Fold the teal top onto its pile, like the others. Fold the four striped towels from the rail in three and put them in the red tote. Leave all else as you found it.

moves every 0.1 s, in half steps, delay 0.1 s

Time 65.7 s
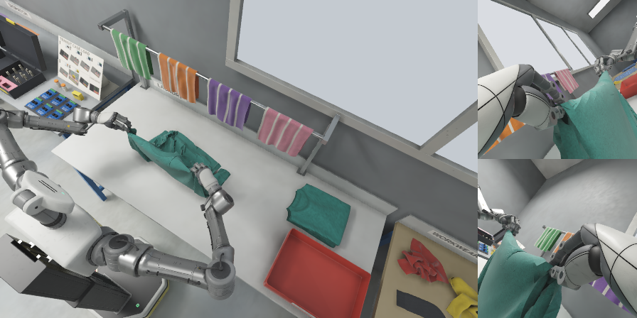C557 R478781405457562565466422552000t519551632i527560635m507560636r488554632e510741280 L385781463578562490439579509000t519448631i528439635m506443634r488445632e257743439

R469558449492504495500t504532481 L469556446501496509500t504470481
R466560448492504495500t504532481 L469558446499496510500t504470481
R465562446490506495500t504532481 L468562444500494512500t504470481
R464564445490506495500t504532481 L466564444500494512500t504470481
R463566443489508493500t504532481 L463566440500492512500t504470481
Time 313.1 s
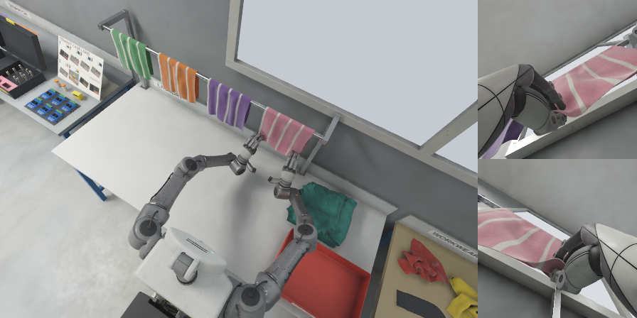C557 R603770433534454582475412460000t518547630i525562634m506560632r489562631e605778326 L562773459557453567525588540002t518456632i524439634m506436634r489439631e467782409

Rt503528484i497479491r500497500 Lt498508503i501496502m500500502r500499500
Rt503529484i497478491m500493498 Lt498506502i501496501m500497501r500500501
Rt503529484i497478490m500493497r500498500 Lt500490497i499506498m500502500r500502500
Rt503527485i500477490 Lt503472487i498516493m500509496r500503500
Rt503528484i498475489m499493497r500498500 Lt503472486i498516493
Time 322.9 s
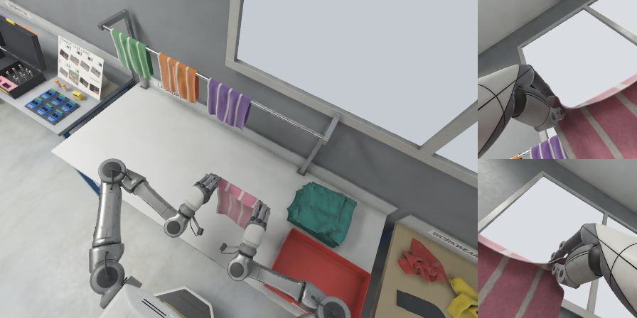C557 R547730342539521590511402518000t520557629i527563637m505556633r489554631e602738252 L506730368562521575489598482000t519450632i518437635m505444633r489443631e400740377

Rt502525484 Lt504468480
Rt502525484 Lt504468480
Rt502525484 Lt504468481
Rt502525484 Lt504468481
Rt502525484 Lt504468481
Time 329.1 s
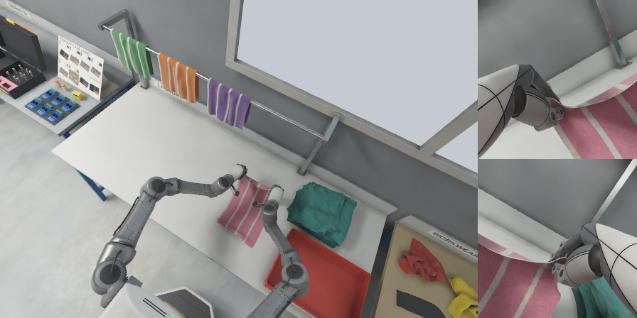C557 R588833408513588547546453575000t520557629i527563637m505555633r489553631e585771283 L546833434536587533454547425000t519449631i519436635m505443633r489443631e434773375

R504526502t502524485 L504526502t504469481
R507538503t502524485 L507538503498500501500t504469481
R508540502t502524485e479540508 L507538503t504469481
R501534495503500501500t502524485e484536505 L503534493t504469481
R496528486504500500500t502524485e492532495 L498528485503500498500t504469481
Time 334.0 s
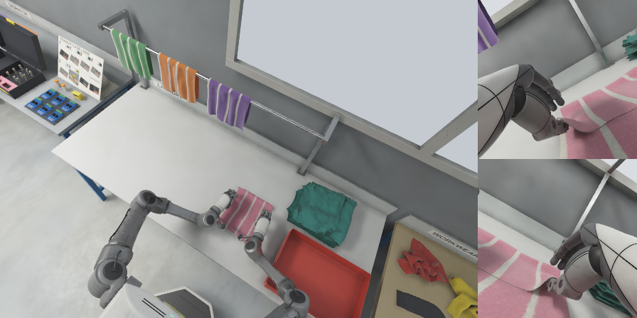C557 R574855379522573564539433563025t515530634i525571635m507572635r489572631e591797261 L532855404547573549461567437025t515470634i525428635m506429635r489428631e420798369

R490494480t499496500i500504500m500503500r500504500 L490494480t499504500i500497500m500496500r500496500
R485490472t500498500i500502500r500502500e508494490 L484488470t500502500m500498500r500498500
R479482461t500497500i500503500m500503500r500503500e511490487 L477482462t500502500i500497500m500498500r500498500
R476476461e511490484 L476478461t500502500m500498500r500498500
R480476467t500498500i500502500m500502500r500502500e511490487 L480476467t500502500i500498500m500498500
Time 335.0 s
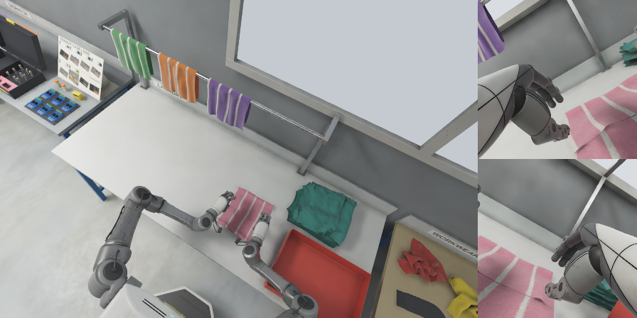C557 R570845370520578560541438567040t514523634i525579635m507579635r489579631e596790256 L528844395544578545459562433040t514477634i525421635m506421635r488421631e413793372

R517460525478500513500t500498500 L517462525478500513500
R519474528477500512500 L519474528478500513500
R522490533477500512500 L521488534478500513500
R528502539477500512500e488460542 L524502539479500515500
R532512546477502512500e482462548 L529512548482498516500
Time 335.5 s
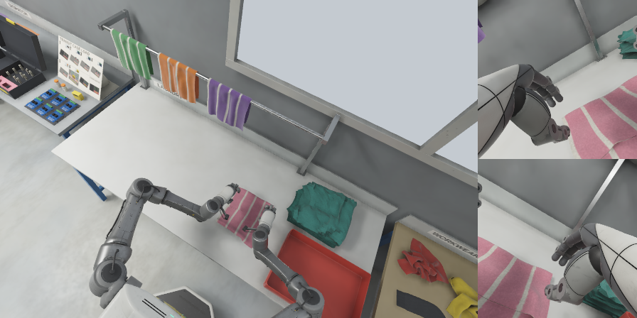C557 R575839377510590542547459578044t514521634i525581635m507581636r489581631e598776261 L533839403534590528452542423043t514479634i525420635m506420635r488419632e418780376

R533516550477502509500e475470552 L531516551482498516500
R534518549479502508500e470476558 L532518553480498514500
R530514545481500507500 L529516548484500512500
R524512537485500507500 L523512538487500510500
R517508525490502503500 L514508527492498507500e546488491
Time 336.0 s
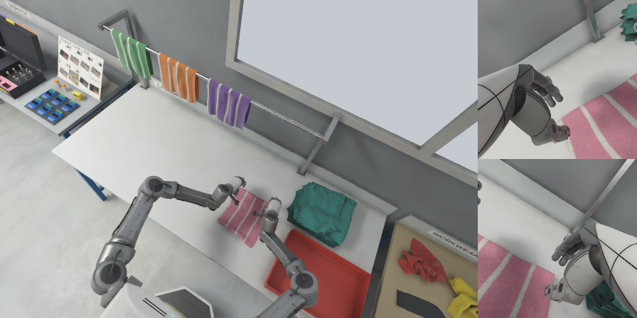C557 R583845390501597524551479584044t514521634i525581635m507581636r489581631e592768274 L541845416521597512448521417043t514479634i525419635m506420635r488419632e432773376

R509502511496502500500 Le527494495
L500498500501500502500
hold
hold
R499510503497500502500 L499510503497500502500
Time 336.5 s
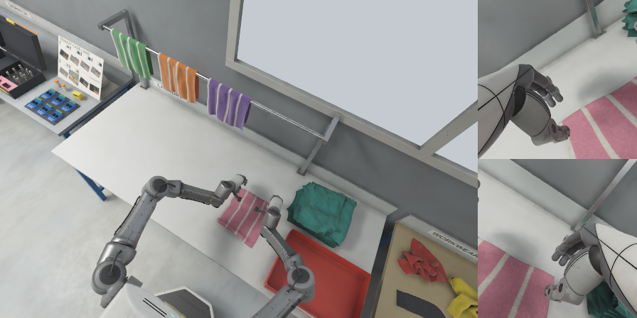C557 R585845392500598521551482584044t514521634i525581635m507581636r489581631e589767279 L542845418518598509448518416043t514479634i525419635m506420635r488419632e437770375

R502520508492500502500 L501522506493500504500
R506526513489500504500 L501528509491500508500
R504528514487500506500 L501530509489498509500
R504530514487500506500 L502528511489498509500
R506528513489500504500 L501528509491500508500
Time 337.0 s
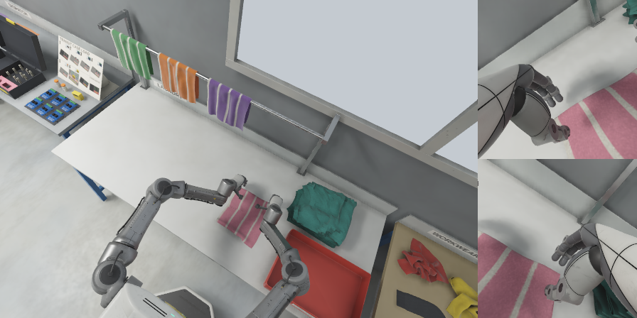C557 R586852395495599512552492585044t514521634i525581635m507581636r489581631e585767284 L543852420513599501448508415043t514479634i525419635m506420635r488419632e442771373

R503522510490500503500e460506538 L500524507492500507500
R501516506492500502500 L500518504494500506500
R499506503
L499500498
hold
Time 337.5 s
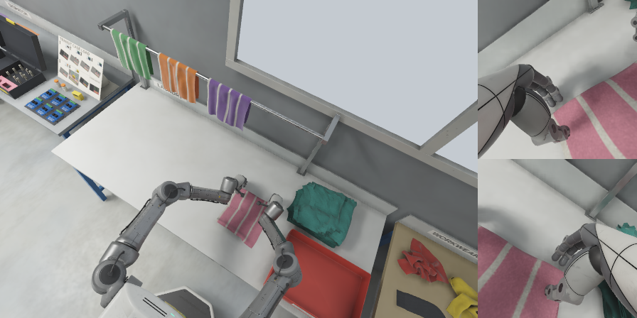C557 R587857397492600505552500586044t514521634i525581635m507581636r489581631e578768291 L543857422508600496448500415043t514479634i525419635m506420635r488419632e448773370

hold
L496498498
hold
hold
R497500495
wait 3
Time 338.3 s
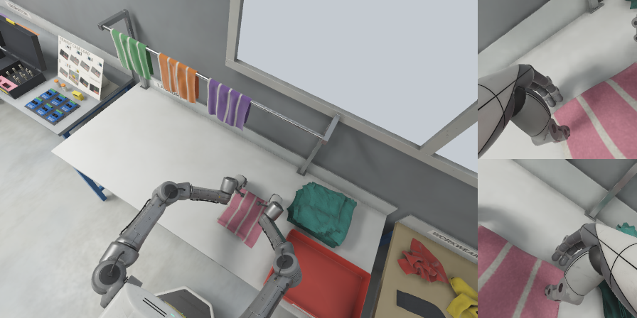C557 R587858397493600505552500586044t514521634i525581635m507581636r489581631e578768291 L543857422508600496448501415043t514479634i525419635m506420635r488419632e448773370

R498498497 L498500497
R498502497 L498502497
R498506497 L498504497
R498506497 L498504497
R498504497
R498504497
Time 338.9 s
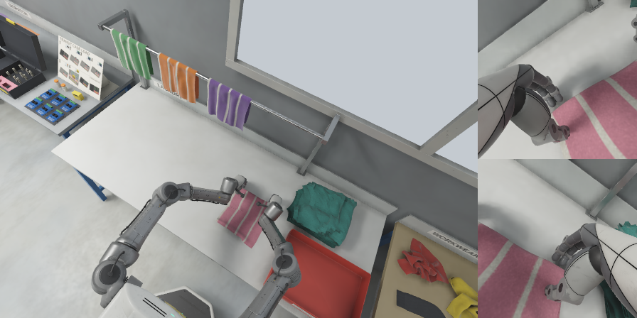C557 R587859397493600505552500586044t514521634i525581635m507581636r489581631e577769291 L543859422508600496448501415043t514479634i525419635m506420635r488419632e449774370

R498504497 L496500498
R498504497 L496502498
R498506497 L498502497
R498506497 L498502497
R497506495t500501500i500499500m500499500r500497500 L498502497t500499500i500499500r500502500
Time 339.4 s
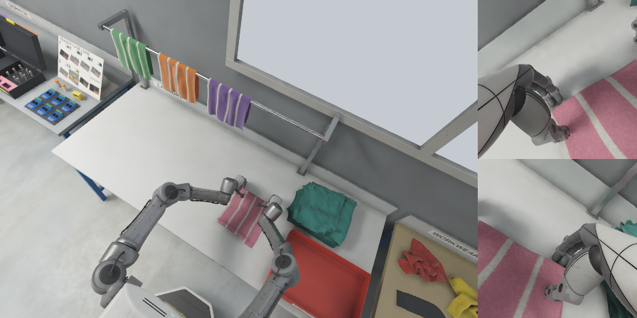C557 R587861397493600505552500586044t514521634i525581635m507580635r489581631e577771292 L543859422508600496448501415043t514479634i525419635m506420635r488419632e449775370

R497508495t501509499i500495499m500497499r500494500 L499504498t501492499i500503500m500502500
Rt502520496i499490498m500494498 L499506498t500498500i500501500
Rt503530492i499485497m499491498 L499506498t500496500i500502500
Rt502527491i499485496m499491498r500497500 L499504498t501487498i499507499m500505499r500505500
Rt501522491i499485496m499490498r500496500 L498506497t500500501i500502500m500502500r500502500
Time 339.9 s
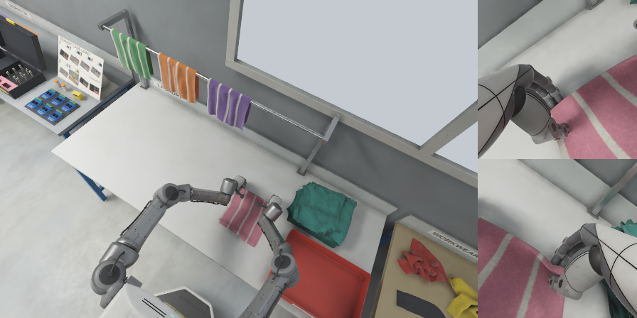C557 R587861397493600505552500586011t518544629i524568633m506573633r489575631e576772292 L543861422508600496448501415037t514475634i525421635m506422635r488421631e449776369

R497504495t499507499i499493499m500494500r500494500 Lt500494499i500503500m500503500r500504500
Rt498498503i500497501m500498501r500494500 Lt499507501i500499501m500499501r500499500
R498506497t497493504i500499501r500494500 Lt498509501
Rt497492504m500499501r500494500 Lt498510501i500499500m500499500
Rt498492504i500500501 Lt498509501
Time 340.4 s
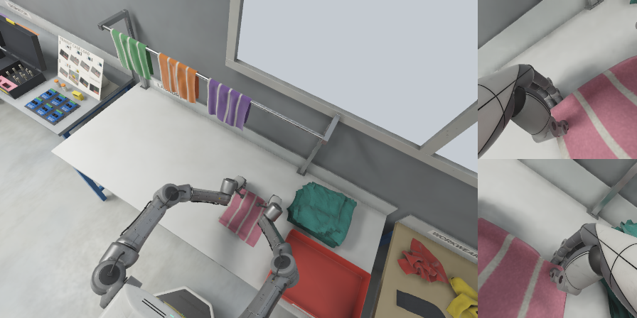C557 R587862397493600505552499586002t518547630i524564634m506566633r489567631e576772292 L543861422508600496448501415031t515471633i525424636m506424635r488423632e449776369

Rt498493503i500502501m501501502r500497500 Lt499508501
R497508495t498494502m501501502r500498500
Rm500500502r500498500
Rt498493502m500501501r500499500 Lt500499501i500502500m500502500r500502500
Rt498490502i501504500m500505501r500505500 Lt500492499i500504499r500505500
R496508493t498487502i501507500m500508501r500511500 Lt500500501i500500501m500501500r500502500
Rt498486502i501508501m500509502r500511500 Lt500498500i500500501m500501500r500501500
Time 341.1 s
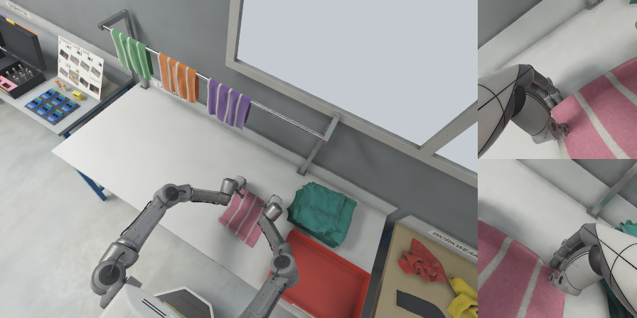C557 R588861397493600505552499585008t517541632i524566635m506565634r489563631e576772292 L543861422507600496448500415033t515474634i525426635m506425635r488425632e450776369

Rt498486502i500505501m500508502 Lt501487497i499506499m500504499r500503500
Rt498487502m500506501 L497508499t502476493i499514496m500508498r500505500
R497508495t498488502m500506501 Lt501481495i499511497r500505500
R497508495t498489502 L499504498t500494499i500504499m500503500r500504500
R497508495t498490502 Lt498505502i500498501r500504500
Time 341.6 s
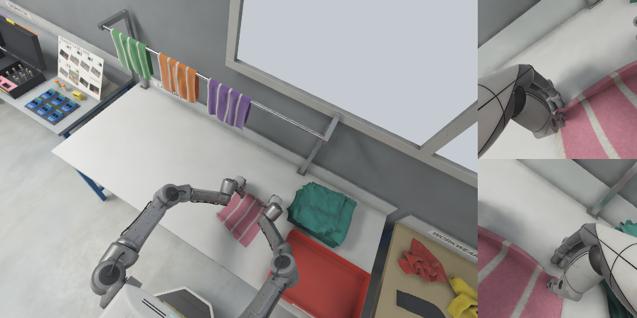C557 R587861397493600505552499585028t515530633i525574636m506575635r489574631e576772292 L543861422508600496448501415005t518455629i524436633m506431633r488431632e450777369

R497506495t498490501 L498504497t498507503m500500501
Rt500500501i500498499m500497500r500498500 Lt498507502i501497501r500501500
Rt500505499i500497499m500499499r500496500 L498506497t498508502i501496501m500498501r500497500
Rt502519496i499490498m500495499r500496500 Lt498511503i501495502m500496502r500494500
Rt501503500i500499501m500498500r500500501 Lt498511503i500495502r500494500
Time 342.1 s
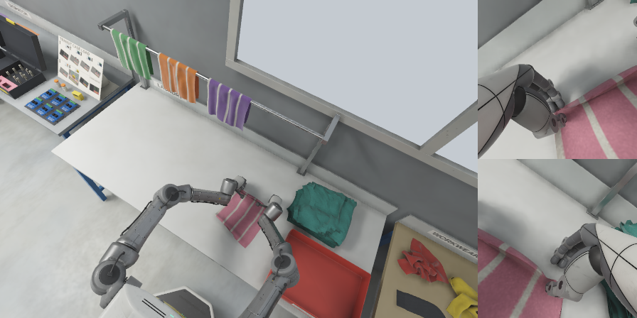C557 R587861397493600505552500586031t515526635i525572635m506575635r489572631e576771292 L543861422508600496448501415011t517460631i525433634m506433634r488433632e450777369

Rt500507499i500498500m500498500r500499500 Lt498512503i500497501m500495502
Rt499492502i501504501m500499501r500502500 L495506496t498512503
R497506495t499495501i500501500m500499500r500499500 L495506496t498510502i500502499m500498501r500502500
R498508497t499497501i500499500m500501500r500498500 Lt498509502m500499501
Rt500509497i499493498m500498499r500495500 L498506497t500502501i500504500m500503500r500504500
